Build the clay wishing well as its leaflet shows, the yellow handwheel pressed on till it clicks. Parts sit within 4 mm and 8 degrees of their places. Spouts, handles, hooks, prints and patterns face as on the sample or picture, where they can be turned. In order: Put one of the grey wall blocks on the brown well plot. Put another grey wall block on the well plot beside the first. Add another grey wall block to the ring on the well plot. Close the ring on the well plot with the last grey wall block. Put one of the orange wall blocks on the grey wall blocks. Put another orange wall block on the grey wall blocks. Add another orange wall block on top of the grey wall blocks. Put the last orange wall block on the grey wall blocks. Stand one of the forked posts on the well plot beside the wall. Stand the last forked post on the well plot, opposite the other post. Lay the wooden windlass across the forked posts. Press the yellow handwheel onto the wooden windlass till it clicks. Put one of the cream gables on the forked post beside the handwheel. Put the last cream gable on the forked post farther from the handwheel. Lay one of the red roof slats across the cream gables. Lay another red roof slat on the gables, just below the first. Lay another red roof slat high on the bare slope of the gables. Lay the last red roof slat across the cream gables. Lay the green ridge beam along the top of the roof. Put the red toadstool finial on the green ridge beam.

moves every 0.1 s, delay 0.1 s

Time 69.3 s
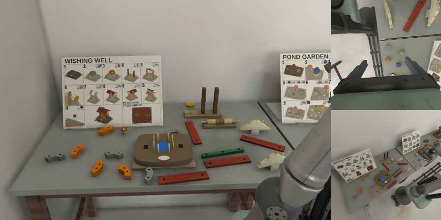C530 R651613441500600500498500600110e605550364

hold
B500500496
B501500485
B501500470
B501500457
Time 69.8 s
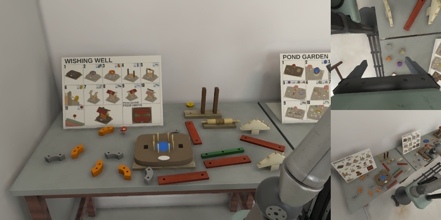C530 R653613439500600500501500600110e604550363

B502500446
B503500437
B503500431
B502501430
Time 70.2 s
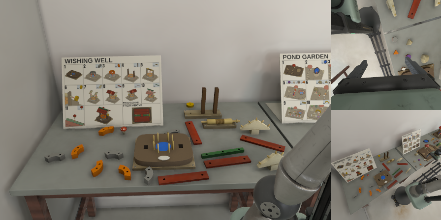C530 R664613425500600500519500598110e602550360

B502501431
B502500436
B502501444
B502501454
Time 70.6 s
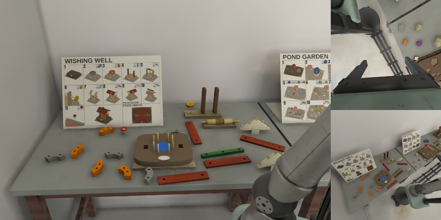C530 R673613407500600500539500592110e599550356

B501500466
B500500481
hold
hold
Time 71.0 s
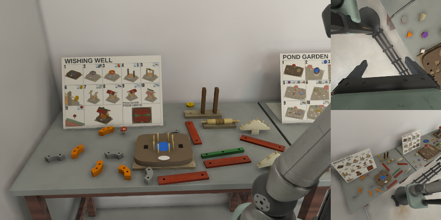C530 R675613399500600500547500588110e597550354

hold
hold
R495501502
R488502505500501500500
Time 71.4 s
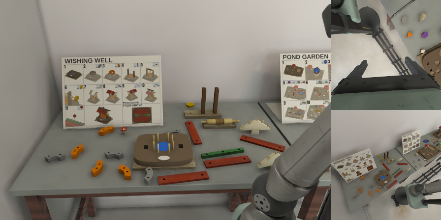C530 R675613399500600500546500589110e597550354

R477504509500503500500
R467507513500504500500
R460509516500505500500e477497493
R459509516500506500500e485501480
